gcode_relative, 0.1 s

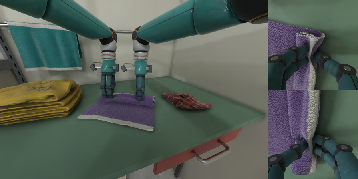R 550 -25 886, -22 2 -98, 97 -10 -22, 8, tips 0 -19 147, 12 7 148, -12 6 148. L 571 108 887, -21 2 -98, 97 -13 -21, 7, tips 0 8 145, 12 -16 147, -12 -16 147. Base. Head 0 24. Camera 200 0 1073, 91 0 -41, 0 -100 0

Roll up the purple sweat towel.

T1 G91 G1 X0.0 Y0.0 Z0.0 A0.0 B0.0 C0.0 S0.0
T2 G91 G1 X0.0 Y0.0 Z0.0 A0.0 B0.0 C0.0 S0.0
